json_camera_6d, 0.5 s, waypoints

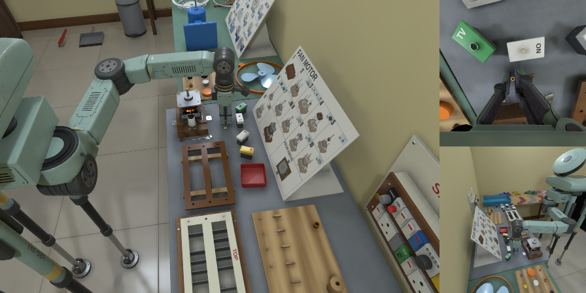R 23 -108 1094, 4 66 75, -4 75 -66, 7. Base. Camera 770, -4 -66 -75
{"arm": {"position": [0.023, -0.108, 1.094], "rotation": [0.999, 0.005, -0.053, -0.039, 0.753, -0.657], "gripper": 0.007}, "base": [0.000, 0.000, 0.000]}

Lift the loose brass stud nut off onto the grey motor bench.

{"arm": {"position": [0.023, -0.108, 1.095], "rotation": [0.999, 0.004, -0.052, -0.038, 0.753, -0.657], "gripper": 0.014}, "base": [0.000, 0.000, 0.000]}
